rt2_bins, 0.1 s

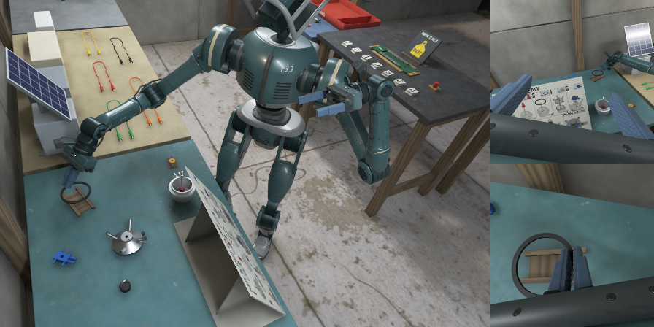R 642 -472 64, 63 -15 -76, -22 -98 1, 6. L 351 198 466, 64 -74 -21, -76 -56 -33, 110. Base. Camera 1155 281 983, -69 -20 -70, -39 91 12

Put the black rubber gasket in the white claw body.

0 125 134 144 128 128 143 255 128 128 128 128 128 128 0 128 128 128
